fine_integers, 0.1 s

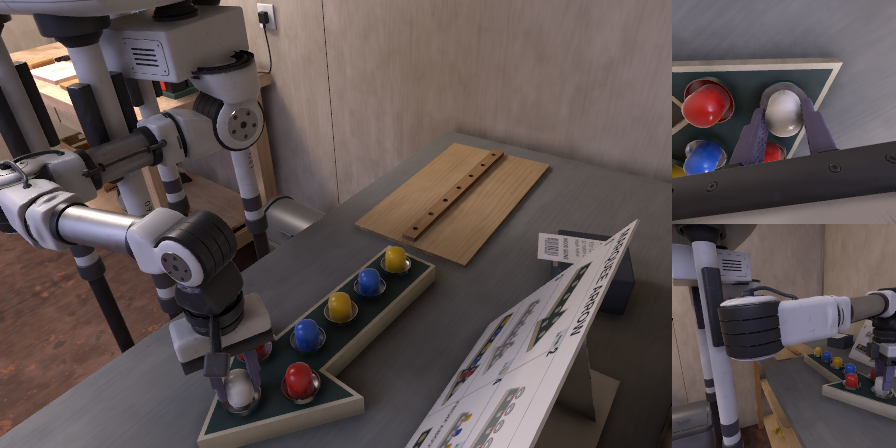R 494 -371 76, 1 -1 -100, -60 -80 0, 35. Base. Camera 831 -654 597, -42 72 -56, 89 46 -7
49404,-37095,7564,29764,-9915,127,3478,0,0,0

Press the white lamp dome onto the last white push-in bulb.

49401,-37098,6464,29793,-9920,144,0,-1,2,1
